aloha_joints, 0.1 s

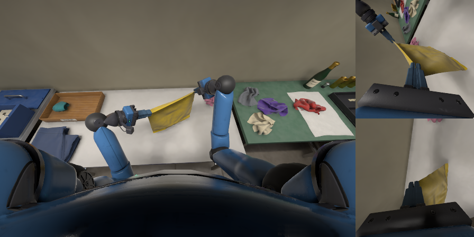R joints -4 19 125 18 -104 -106, 574 -110 354, 57 35 -74, -63 -39 -67, 2. L joints 23 -5 141 62 -103 46, 423 150 350, 49 -73 -48, -27 39 -88, 2. Torso joints 752. Base. Head 0 60. Camera 96 0 861, 50 0 -87, 0 -100 0
[0.393, -0.083, 2.464, 1.083, -1.795, 0.807, 0.02, -0.076, 0.327, 2.187, 0.323, -1.822, -1.852, 0.02, 0.752, 0.000, 0.000, 0.000, 0.001, 1.048]

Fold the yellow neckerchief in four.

[0.394, -0.085, 2.467, 1.091, -1.793, 0.814, 0.00, -0.074, 0.329, 2.191, 0.324, -1.830, -1.851, 0.04, 0.752, 0.000, 0.000, 0.000, 0.000, 1.048]
